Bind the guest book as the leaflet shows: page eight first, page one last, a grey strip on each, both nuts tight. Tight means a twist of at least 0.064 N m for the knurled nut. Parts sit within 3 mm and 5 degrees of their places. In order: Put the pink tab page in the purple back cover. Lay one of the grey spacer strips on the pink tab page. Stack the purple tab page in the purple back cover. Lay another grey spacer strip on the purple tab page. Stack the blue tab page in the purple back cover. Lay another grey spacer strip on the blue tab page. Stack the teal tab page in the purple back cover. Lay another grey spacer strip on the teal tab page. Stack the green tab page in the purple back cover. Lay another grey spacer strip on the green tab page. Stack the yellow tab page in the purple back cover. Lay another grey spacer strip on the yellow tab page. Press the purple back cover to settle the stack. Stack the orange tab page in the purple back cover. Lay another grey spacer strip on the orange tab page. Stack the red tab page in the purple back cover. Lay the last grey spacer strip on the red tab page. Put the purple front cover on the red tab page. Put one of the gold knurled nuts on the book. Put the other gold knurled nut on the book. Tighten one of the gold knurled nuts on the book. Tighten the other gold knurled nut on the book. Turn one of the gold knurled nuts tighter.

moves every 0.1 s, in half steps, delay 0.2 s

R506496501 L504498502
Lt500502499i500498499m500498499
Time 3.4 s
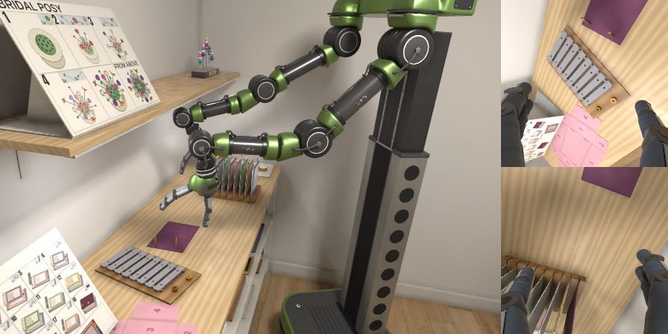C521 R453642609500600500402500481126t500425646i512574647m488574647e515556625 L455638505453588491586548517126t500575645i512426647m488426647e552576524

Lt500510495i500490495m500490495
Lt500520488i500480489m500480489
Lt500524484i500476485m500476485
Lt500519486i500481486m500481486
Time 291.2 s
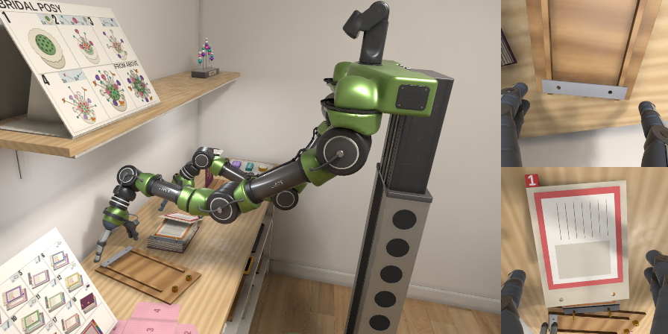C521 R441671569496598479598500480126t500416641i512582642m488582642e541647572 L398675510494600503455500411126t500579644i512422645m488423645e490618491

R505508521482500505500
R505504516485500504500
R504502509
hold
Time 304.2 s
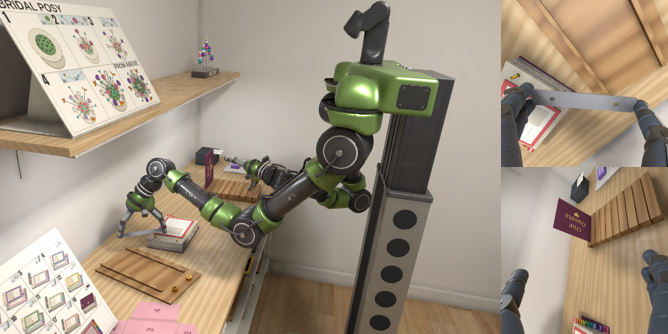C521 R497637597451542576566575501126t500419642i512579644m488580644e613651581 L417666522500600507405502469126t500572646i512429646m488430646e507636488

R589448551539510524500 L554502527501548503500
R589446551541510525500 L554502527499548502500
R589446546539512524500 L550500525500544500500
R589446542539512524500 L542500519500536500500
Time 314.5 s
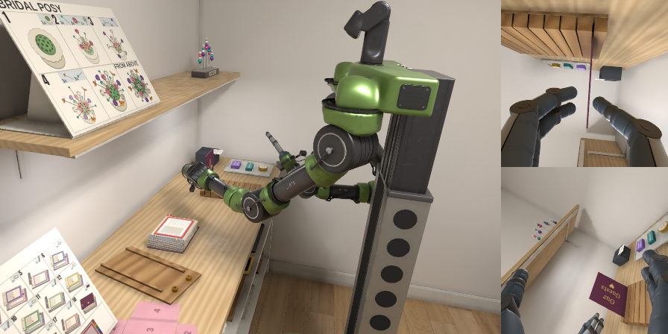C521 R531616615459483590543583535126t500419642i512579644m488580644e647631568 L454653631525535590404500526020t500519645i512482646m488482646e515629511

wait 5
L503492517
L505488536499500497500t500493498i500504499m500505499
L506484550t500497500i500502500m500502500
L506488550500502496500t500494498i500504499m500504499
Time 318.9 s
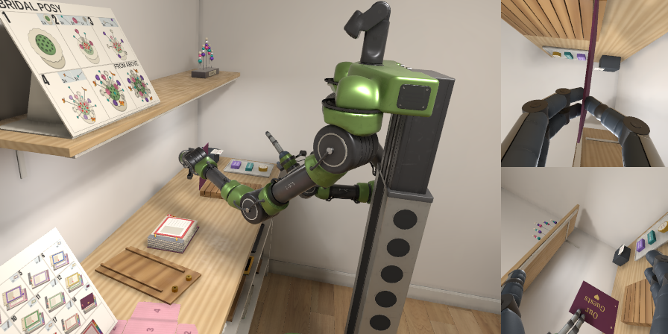C521 R531616615459483590542583535126t500416641i512582642m488583642e647631568 L452636625525534591403502526000t500507644i512493646m488493646e514631508

L540438460480526517500
L555434483477530520500
L563432495473534522500t500479488m500519490
L565432499473534522500
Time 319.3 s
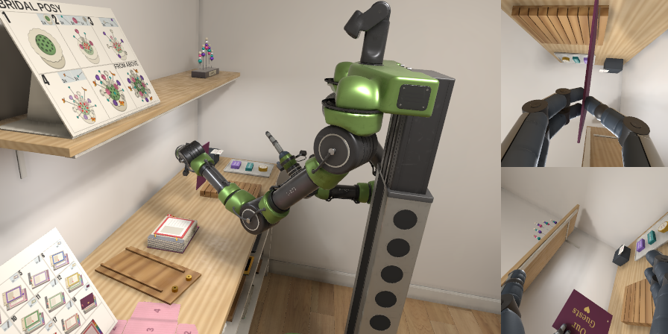C521 R531616615459483590543583535126t500416641i512582642m488583642e647631568 L453628611530542586406500533000t500507644i512493646m488493646e514634503

L565434499471534523500
L568434498471534523500
L568432498471534523500
R487500489501498498500 L569432496473534522500
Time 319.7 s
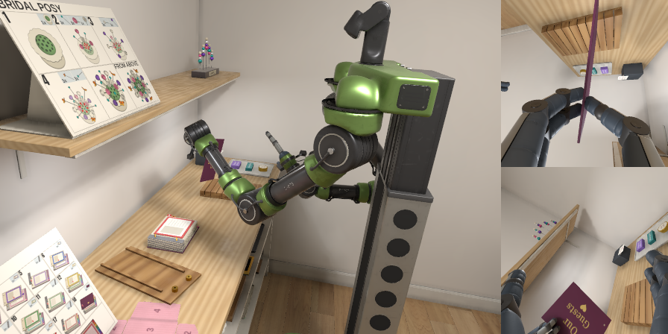C521 R531616615459483590543583535126t500416641i512582642m488583642e647631568 L464617610538559571414494551000t500507644i512493646m488493646e512628509

R461500479501496494500 L569432496473534522500
R432502462501492489500 L571432497473534522500
R405502448503490486500 L571432497472534524500
R395498437501488485500 L572432495472534524500
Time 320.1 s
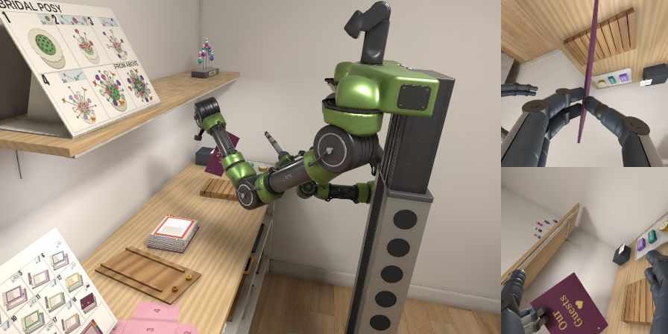C521 R529616614458483589543583536126t500416641i512582642m488583642e646632570 L476607610541575552427493568000t500507644i512493646m488493646e510620518

R392490431499488484500 L572432494472534524500
R403482434499488484500 L566438493474530521500
R421476443497490487500 L557448493479526516500
R446478460498492490500 L541462494485518513500
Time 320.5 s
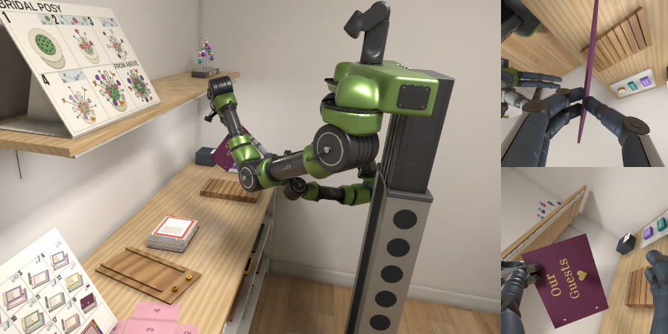C521 R512616605452487587548579539126t500416641i512582642m488583642e632642580 L487596609538587531442496582000t500507644i512493646m488493646e512609528

R471484477
hold
L504496497500502500500
hold
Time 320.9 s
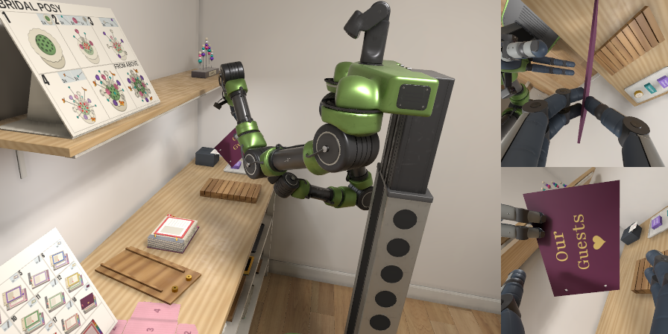C521 R500613598447491585551576540126t500416641i512582642m488583642e620648582 L495589608533593517453500588000t500507644i512493646m488493646e515602535

hold
hold
R488492516501506498500
R472488533501510498500
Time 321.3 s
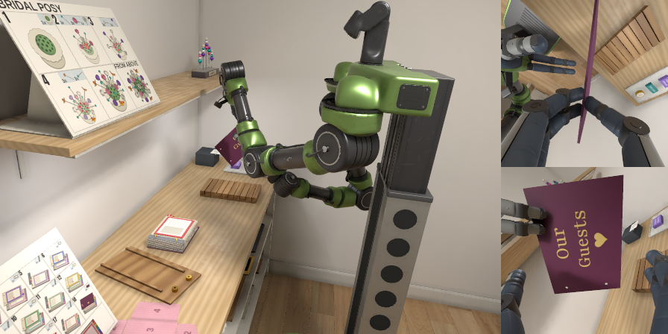C521 R500613597447491584551576540126t500416641i512582642m488583642e620648582 L495589608533593517454501589000t500507644i512493646m488493646e515602535

R464486545501510498500
R469490545501506498500
R475492541
R481494538
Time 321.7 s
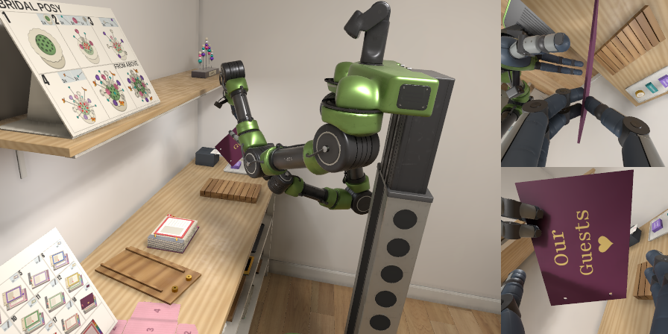C521 R496611603451491587554575538126t500416641i512582642m488583642e616650577 L495589608533593517454501589000t500507644i512493646m488493646e515602535

R488496523
R495498511 Lm500520489
hold
hold
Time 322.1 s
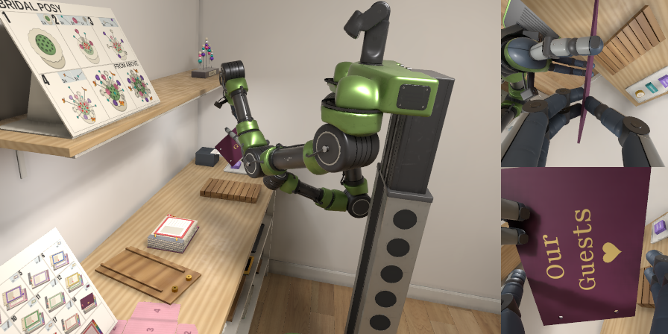C521 R492611609451492587554575538126t500416641i512582642m488583642e612651572 L495589608533593517454501589000t500507644i512493646m488493646e515602535

hold
hold
hold
R502496496
R503496495
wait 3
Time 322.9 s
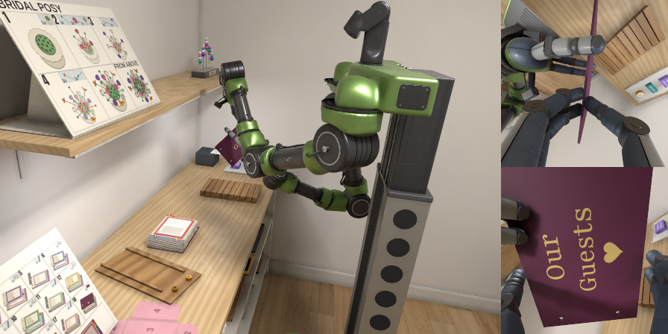C521 R492610609451492587554575538126t500416641i512582642m488583642e612652572 L495589608533593517454501589000t500507644i512493646m488493646e515602535

Rt500507504i500496503m500495503
Ri500489505m500488505
Rt500507504
Rt500507502i500495502m500496502
Rt500505502i500501499m500502499
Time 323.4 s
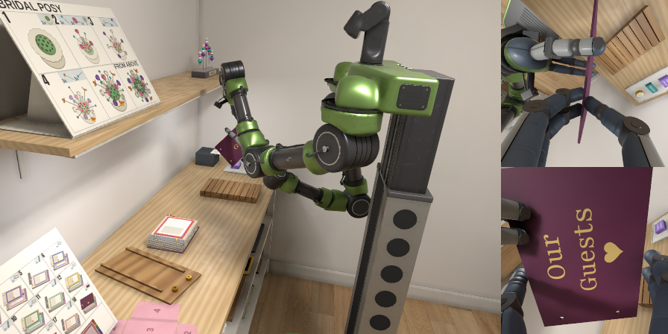C521 R492610609451492587554575538126t500421643i512579644m488578644e612652572 L495589608533593517454501589000t500507644i512493646m488493646e515602535

Rt500508503i500499500m500499500
Rt500508504i500496502m500496502
Rt500507503i500494503m500495503
Rm500494503 L502498496
Rt500506502
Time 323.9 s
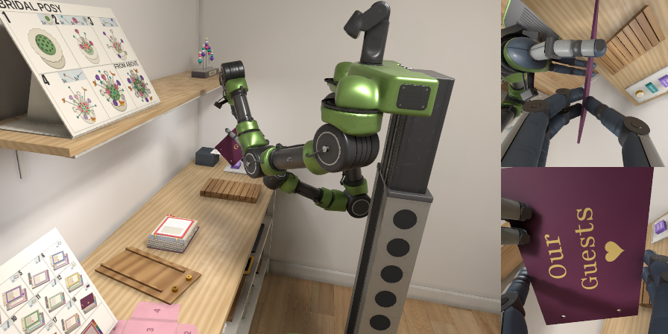C521 R492610609451492587554575538126t500424645i512577644m488578644e612652572 L495589608534593517454501589000t500507644i512493646m488493646e515602535

Rm500495502
hold
Lt500484492i500515493m500515492
R500496496 L500496496t500495498i500505498m500505498
R498494495 L496492494t500501500i500499500m500499500
L486474484t500502500i500498500m500498500
L474460476t500503500i500497500m500497500
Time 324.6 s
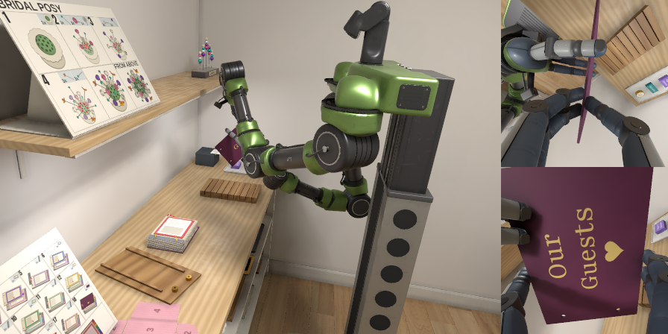C521 R492610609451492587554575538126t500424645i512577645m488577645e612652572 L495589608533593517454501589000t500508644i512493646m488493646e515602535

L476462477t500503500i500496500m500496500
Lt500512500i500488500m500488500
Lt500512500i500488500m500488500
hold
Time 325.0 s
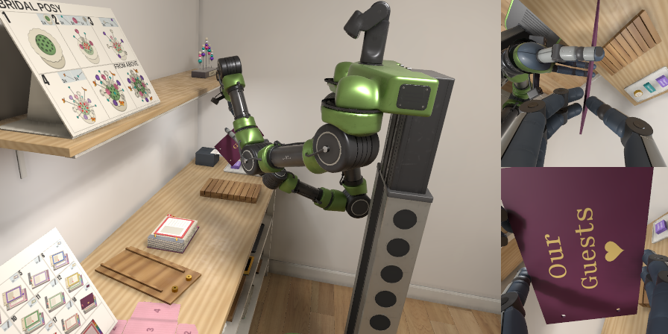C521 R492610609451492587554575538126t500424645i512577645m488577645e611652572 L491584605533593517454500589004t500511645i512490646m488490646e511598535

Lt500505500
Lt500502501
hold
R493510492495500497500 L489498481501494503500
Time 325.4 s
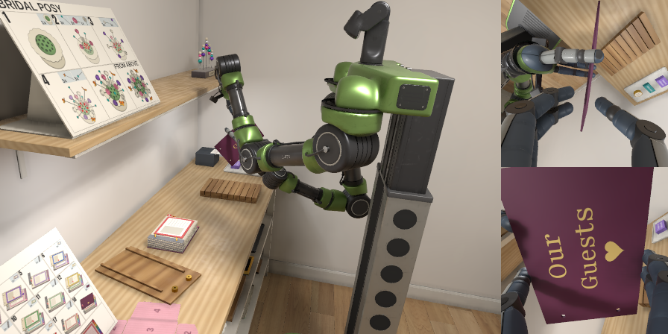C521 R492610609451492587554575538126t500424645i512577645m488577645e611652572 L491583605533593517454501589028t500523645i512478646m488478646e511598535

R481526484486498493500 L472496453504486506500
R466546474474498489500 L451500420506474510500
R453560465466496483500 L438506396510464512500
R444568461461496480500 L436512381511460514500
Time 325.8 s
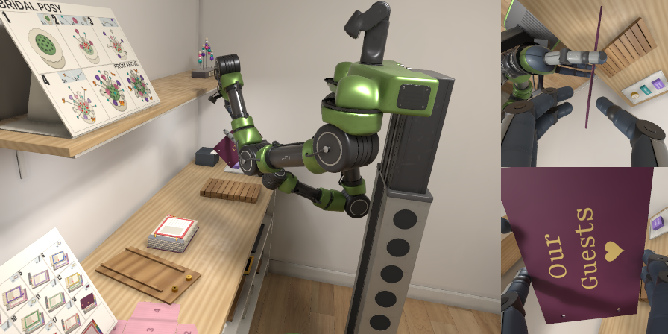C521 R490613608451497587556576535126t500424645i512577645m488577645e610652573 L488583601531593519450499586029t500524646i512478646m488478646e510599533

R441570457460496478500 L437514375511456514500
R443568458458496477500 L442516373511456514500
R444566459459496475500 L444518374509456513500
R446564460459496475500 L449520374509456513500
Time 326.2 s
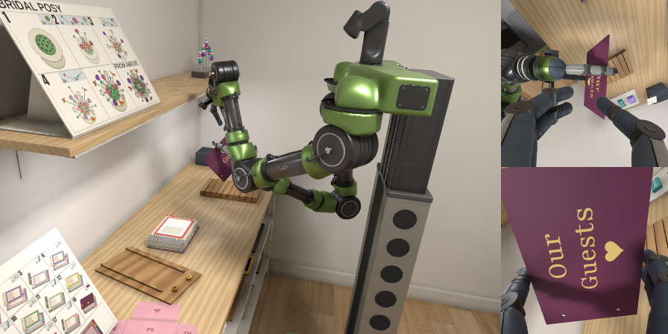C521 R480625602450521584564575519126t500424645i512577645m488577645e601654574 L477585582517593531431489572029t500524646i512478646m488478646e506610524

R446560460459496475500 L449522374507454513500
R447558458459498475500 L453530374505454512500
R447556458459498475500 L458538374503452508500
R447556458461496476500 L465550378498452504500
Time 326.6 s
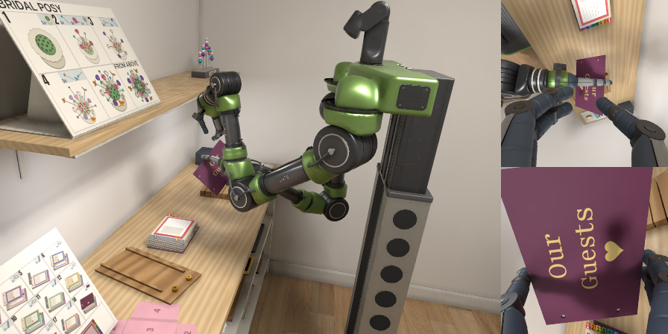C521 R471636595454548575574568503126t500424645i512577645m488577645e589656572 L467589561501592539416479550029t500524646i512478646m488478646e505620512

R447556458461496476500 L471562383496452500500
R447554458461496474500 L480578392494454495500
R448554456460496473500t500505502i500494502m500494502 L485590399491454491500
R449552455461496471500 L490600408489454490500
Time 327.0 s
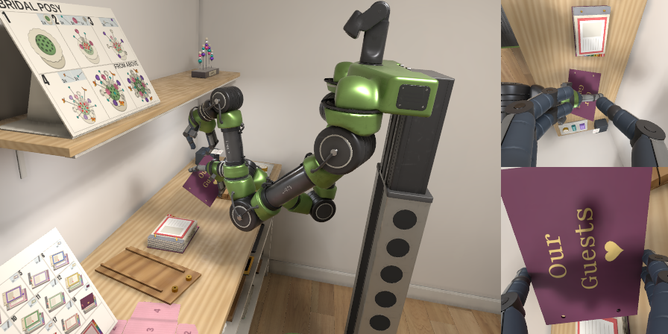C521 R462647588461570560583555490126t500424645i512577645m488577645e576656569 L460597541488592538406477525029t500524646i512478646m488478646e507630500

R451550451462496472500 L494606414488456488500
R453548450462496472500 L497610420487458487500
R455546451462496472500 L499612421487458487500
R456542449462494472500 L500614424485458486500
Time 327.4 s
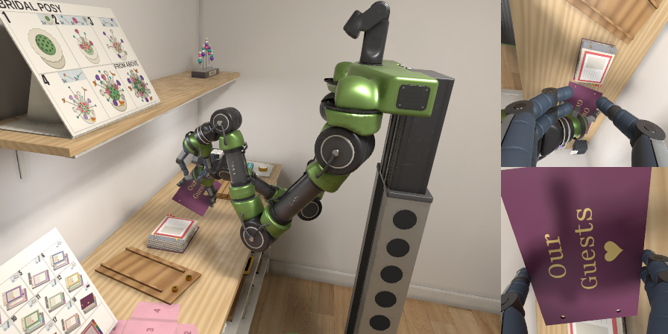C521 R453657579473587542591537481126t500424645i512576645m488577645e562654566 L458615525485594529401484501029t500524646i512478646m488478646e515641490

R458540450462494472500 L502616425487458487500
R460538451462494472500 L503616428487458485500
R461536452462494472500 L503618428487458485500
R466532456465494476500 L504616428487460485500
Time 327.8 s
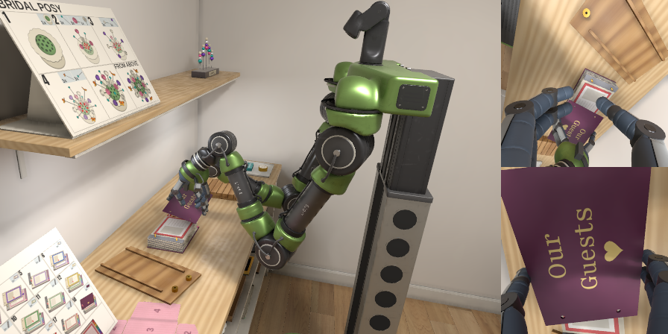C521 R446665570488597521596517478126t500424644i512576645m488577645e549650565 L458634512487597518403492477029t500524646i512478646m488478646e527648481

R471526463471496481500 L503616428485460486500
R481520475479498488500 L504616428487460487500
R492510485487498494500 L506614429486460488500
L507604436487464489500
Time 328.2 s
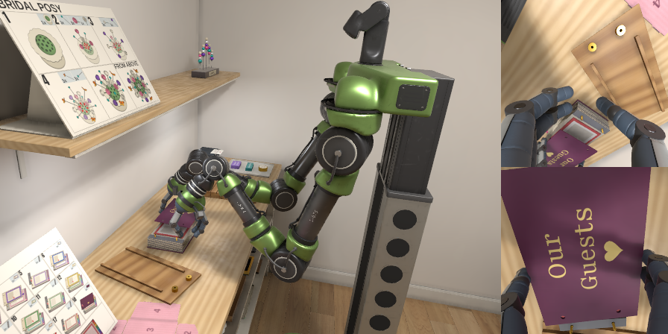C521 R440671563501600502598499479126t500424644i512576645m488577645e538645566 L458654499493599509411498455029t500524646i512478646m488478646e537653473

L507588445489470490500
L503560462492478494500
L502532479
hold
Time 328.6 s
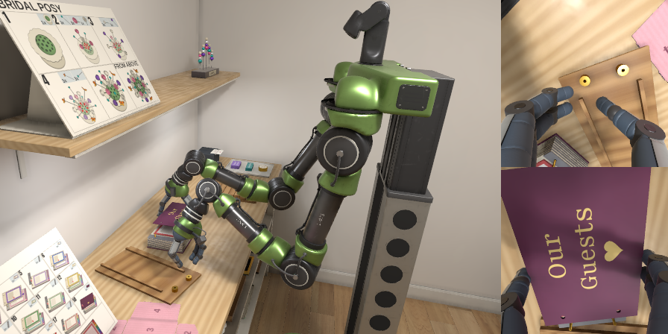C521 R439672561503600498598496480126t500424644i512576645m488577645e536644566 L459672489499600501422500438029t500524646i512478646m488478646e544655469

L503502499
hold
hold
hold
L502498501
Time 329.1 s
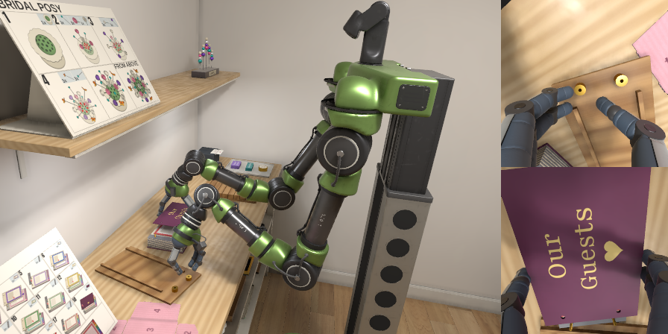C521 R439672561503600498598497480126t500424644i512576645m488577645e536644566 L459675487500600500424500435029t500524646i512478646m488478646e545655468

R501498503 L503498504
hold
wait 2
R502498501
hold
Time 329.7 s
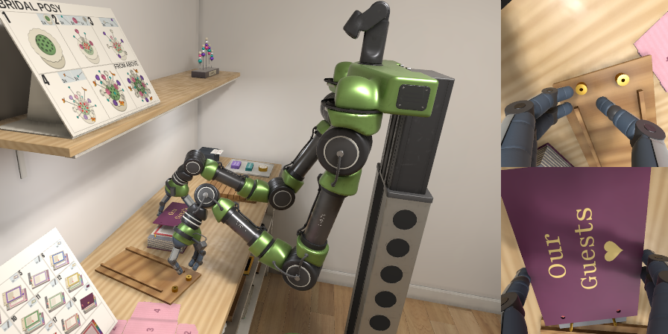C521 R439672562503600498598497480126t500424644i512576645m488577645e536644566 L459675487500600500424500435029t500524646i512478646m488478646e545655468

R502498496
R500498478503500499500
R495498455
R491498437504500500500
R490500430
R493506443503500499500
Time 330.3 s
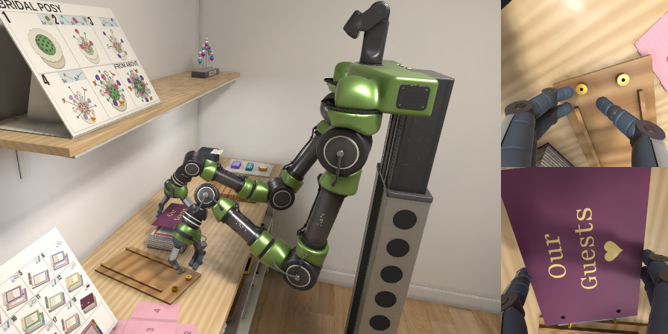C521 R438672558504600499598496480126t500424644i512576645m488577645e535644565 L459675487500600500424500435029t500524646i512478646m488478646e545655468

R495510460
R499508479
hold
hold
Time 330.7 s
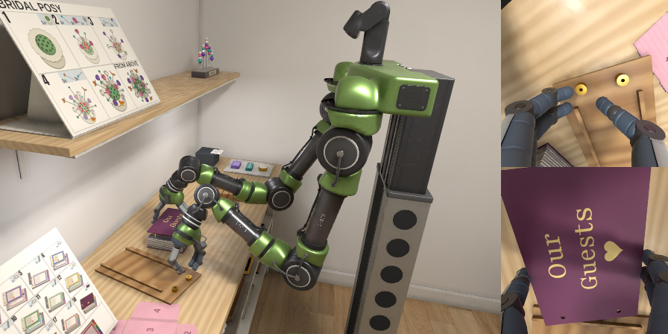C521 R437673548504600501598496480126t500424644i512576645m488577645e533642561 L459675487500600500424500435029t500524646i512478646m488478646e545655468

hold
R503500499
R503502499
R503506499
R502508501
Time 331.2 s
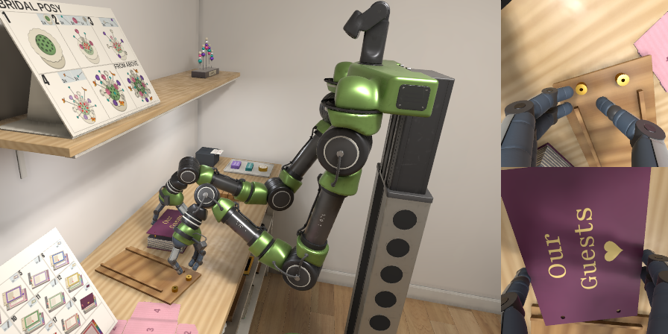C521 R437673548504600501598496480126t500424644i512576645m488577645e533642560 L459675487500600500424500435029t500524646i512478646m488478646e545655468

R502510501
R502510501
R502508501
hold
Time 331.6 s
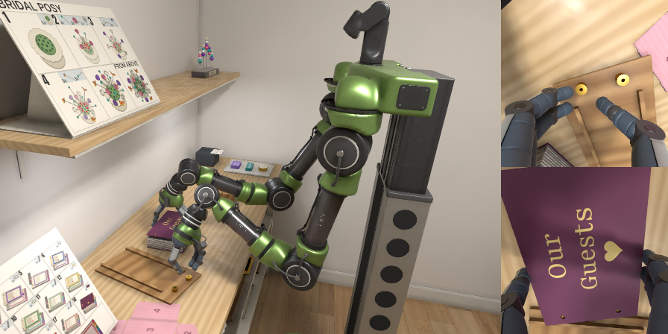C521 R437675548504600501598496480126t500424644i512576645m488577645e533642560 L459675487500600500424500435029t500524646i512478646m488478646e545655468

hold
hold
R502502501 L503514499
R502506501 L505528498501500498500
L508536497
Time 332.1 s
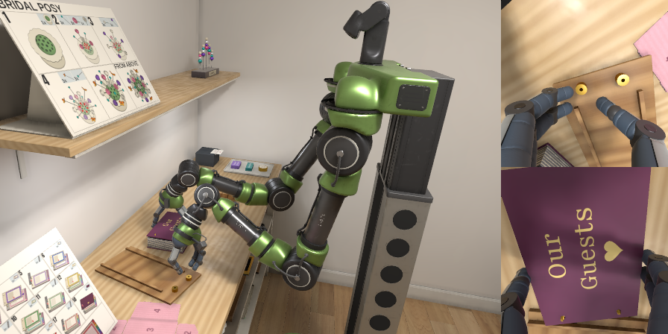C521 R437676548504600501598496480126t500424644i512576645m488577645e534642560 L459675487500600500424500435029t500524646i512478646m488478646e545655468

L505532498
L503526499
L503522499
L503514499
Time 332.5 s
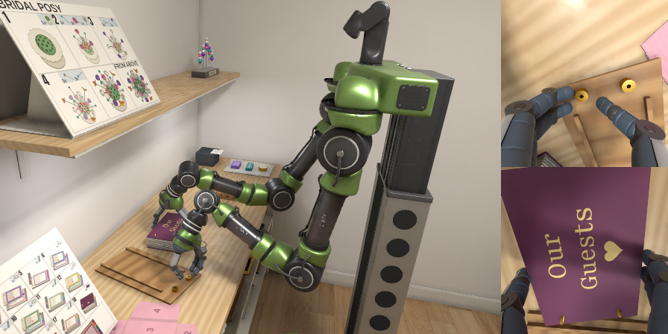C521 R437677548504600501598496480126t500424644i512576645m488577645e534642560 L460680487501600500424501435029t500524646i512478646m488478646e547655467

Rt500505502i500494503
Lt500501500
hold
hold
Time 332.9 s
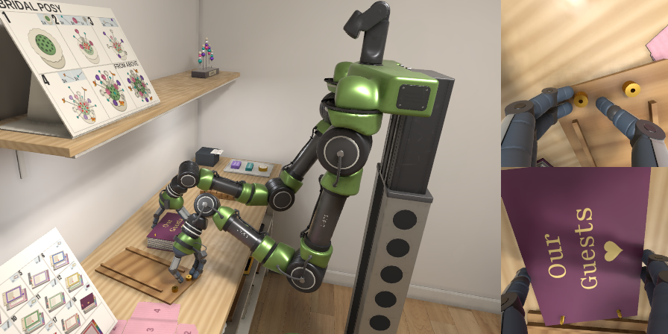C521 R437677548504600501598496480126t500424644i512576645m488577645e534642560 L460682487500600500424500435028t500523646i512478646m488478646e548656467

R501500498t500504502i500495502m500496502 Lt500496500i500503500m500503500
Rt500501501i500499501m500499501 Li500504500m500504500
Rt500499500i500501500m500501500 Lt500496500
R502498501t500498499i500502499m500502499 Lt500495500i500504500m500504500
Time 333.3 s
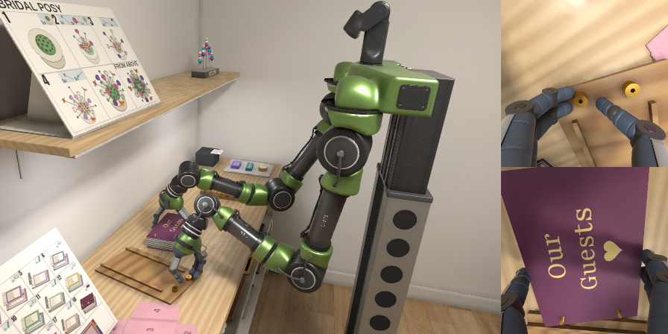C521 R437677548504600501598496480126t500423644i512576646m488576645e534642560 L460682487500600500424500435026t500523645i512479646m488479646e548656467

Rt500497498i500503498m500503498 L504502502i500504500m500504500
Rt500497497i500504497m500504497 Lt500495500i500504500m500504500
R502498501t500497498i500504497m500503498 Lt500495500i500504500m500504500
Lt500495500i500504500m500504500
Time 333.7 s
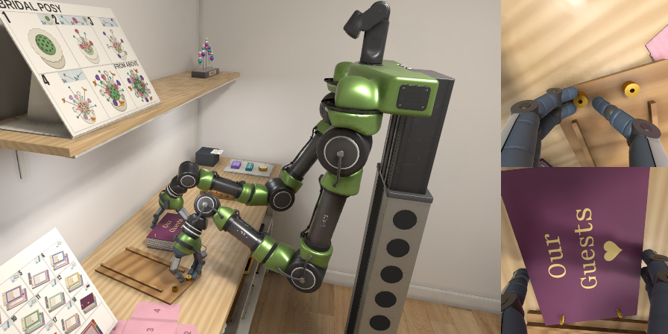C521 R437677548504600501598496480126t500420643i512579644m488579644e534642560 L460682487500600500424500435018t500518645i512483646m488483646e548656467

Rt500498499m500501499 Lt500495500i500504500m500504500
Lt500495500i500504500m500504500
Lt500501500i500504500m500501500
Rm500501500 Lt500491496i500506497m500506497
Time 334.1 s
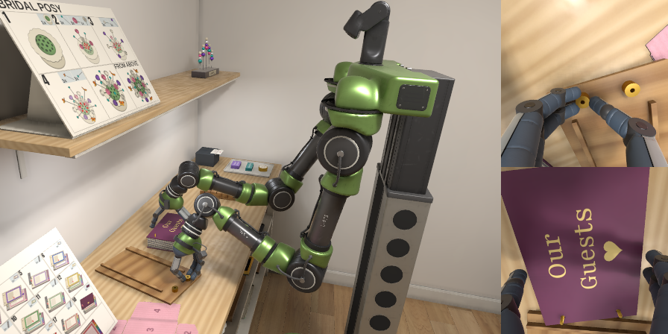C521 R437677548504600501598496480126t500417641i512582642m488581642e534642560 L460682487500600500424500435010t500514646i512487646m488487646e548656467

Lt500482491i500513494m500513494
Lt500474486i500518491m500519491
R502494501 Lt500476487
R502468501 Lt500478488
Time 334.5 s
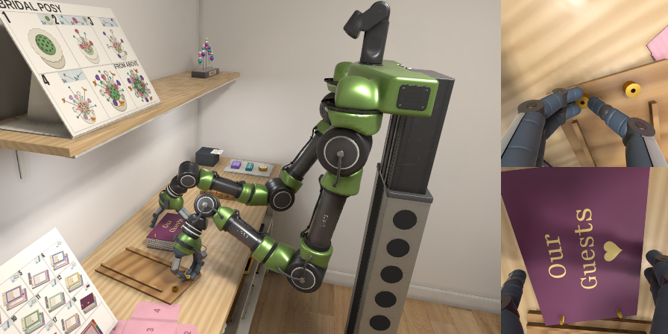C521 R437677548504600501598496480126t500417641i512582642m488582642e534642560 L460683487500600500424500435005t500512644i512489646m488489646e548656467

R504440502501500503500 L502496501
R516420512505500507500 L502480501
R531420527510502512500 L501460503
R556434548519502521500 L491448513
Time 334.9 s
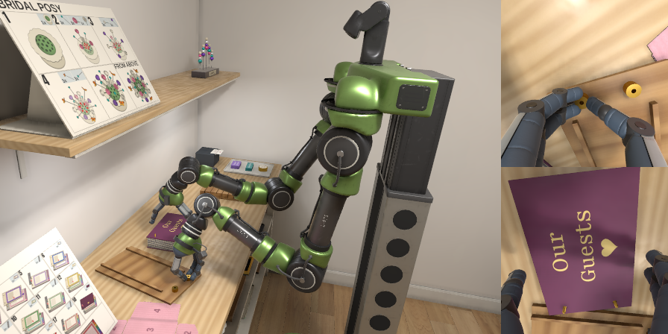C521 R437671548503600501598497480126t500417641i512582642m488582642e533642560 L460682487501600500424501435004t500511644i512489646m488489646e548656467

R574450566524504528500 L479448528
R589464578529504532500 L457458555
R593470582530506533500 L442464576
R594472580533506532500 L429470594
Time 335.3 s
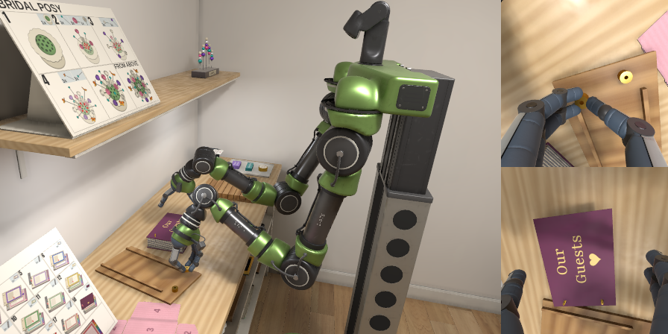C521 R445661556491599512597512479126t500417641i512582642m488582642e540646561 L458675489500600500424501435004t500511644i512489646m488489646e544655469

R593472578535508533500 L424470599500502500500
R591468572536508531500 L423472600
R590466567536508531500 L423472600
R590464562537508529500 L423474600
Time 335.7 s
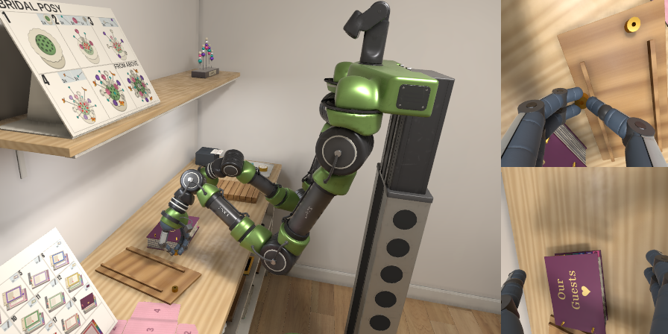C521 R460656570473591530592534480126t500417641i512582642m488582642e562654566 L446670505501600500424501436004t500511644i512489646m488489646e530650478

R589464560538510528500 L423478600
R586462556538510528500 L425486601t500479489i500519491m500519491
R585462553538510528500 L429492599
R583460553538510528500 L439502582501502503500
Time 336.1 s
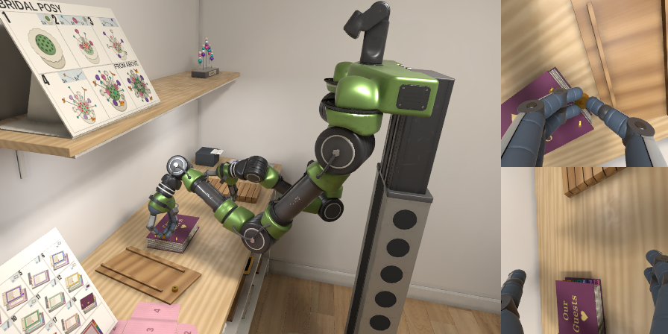C521 R475649581460577550583553484126t500417641i512582642m488582642e583656570 L432666522501600500423501436004t500511644i512489646m488489646e516641489

R583458553539510526500 L453508564
R584454551539510526500 L473508536
R584452551539510524500 L488504516
R584452551539510524500
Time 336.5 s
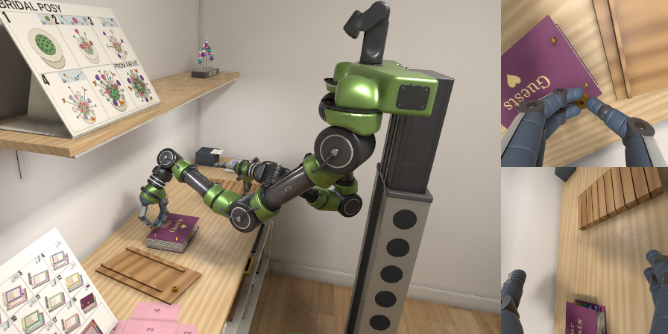C521 R489642591452557567573568493126t500417641i512582642m488582642e603654577 L422667536501600500423500436004t500511644i512489646m488489646e506630499

R586452552541510525500
R586452552540510527500
R587450550540510527500
R586448547539512524500
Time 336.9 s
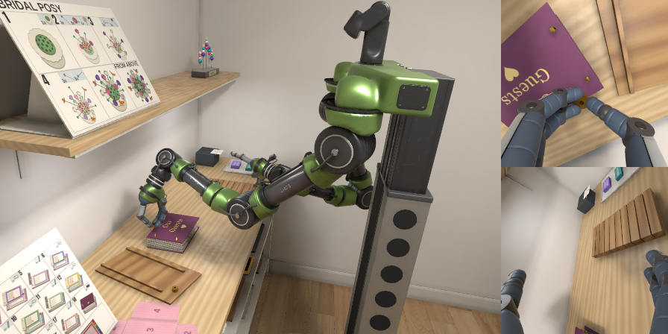C521 R503634601450533580562578506126t500417641i512582642m488582642e620647583 L421667537500600500423500437004t500511644i512489646m488489646e504628500

R587446545539512524500
R586446543539514524500
R584448537539512524500 Lt500480490
R574454530534512521500
